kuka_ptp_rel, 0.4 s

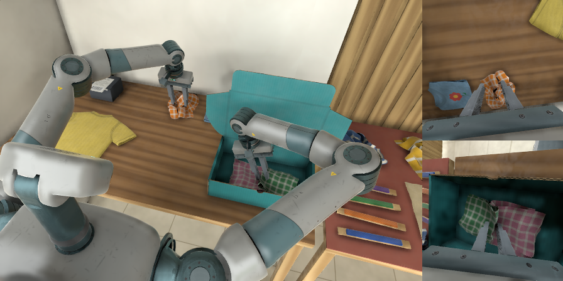R joints 109 47 -111 115 -91 98 -115, 547 -344 32, 0 -37 -93, 0 93 -37, 22. L joints 110 8 -114 58 109 -75 46, 799 53 103, 22 1 -98, 0 100 1, 47. Torso joints 531. Base. Camera -126 -287 840, 70 15 -70, 24 -97 3

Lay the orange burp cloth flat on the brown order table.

R: PTP_REL {A1 0.37, A2 -1.15, A3 0.66, A4 -0.10, A5 1.15, A6 0.56, A7 0.89}
R: GRIP(34.5)
